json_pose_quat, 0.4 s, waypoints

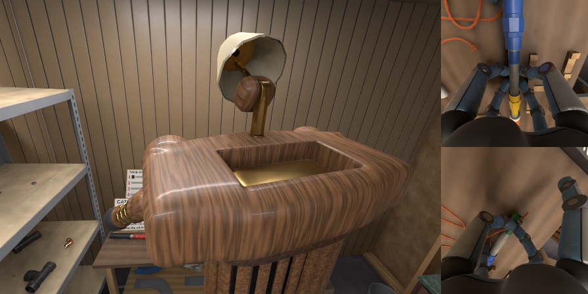R 510 -99 40, -7 -12 -99, -86 50 0, 0, tips 0 -8 165, 117 0 176, 0 7 165, -117 0 176. L 587 140 24, 0 0 -100, -90 -43 0, 29, tips 0 24 179, 24 -1 178, 1 -24 178, -25 0 178. Base. Camera -453 298 1127, 86 -33 -39, -33 -94 5
{"right": {"position": [0.510, -0.099, 0.040], "rotation": [0.062, 0.497, -0.865, 0.035], "gripper": 0.000, "thumb": [0.000, -0.008, 0.165], "index": [0.117, 0.000, 0.176], "middle": [0.000, 0.007, 0.165], "ring": [-0.117, 0.000, 0.176]}, "left": {"position": [0.587, 0.140, 0.024], "rotation": [0.000, -0.845, 0.535, -0.001], "gripper": 0.029, "thumb": [0.000, 0.024, 0.179], "index": [0.024, -0.001, 0.178], "middle": [0.001, -0.024, 0.178], "ring": [-0.025, 0.000, 0.178]}, "base": [0.000, 0.000, 0.000]}

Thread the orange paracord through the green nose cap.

{"right": {"position": [0.510, -0.100, 0.041], "rotation": [0.062, 0.495, -0.866, 0.035], "gripper": 0.020, "thumb": [0.000, -0.020, 0.162], "index": [0.145, 0.000, 0.158], "middle": [0.000, 0.020, 0.163], "ring": [-0.145, 0.000, 0.158]}, "left": {"position": [0.586, 0.140, 0.025], "rotation": [0.001, -0.845, 0.535, 0.000], "gripper": 0.013, "thumb": [0.001, 0.014, 0.174], "index": [0.013, 0.007, 0.173], "middle": [-0.006, -0.012, 0.172], "ring": [-0.012, -0.006, 0.171]}, "base": [0.000, 0.001, 0.000]}
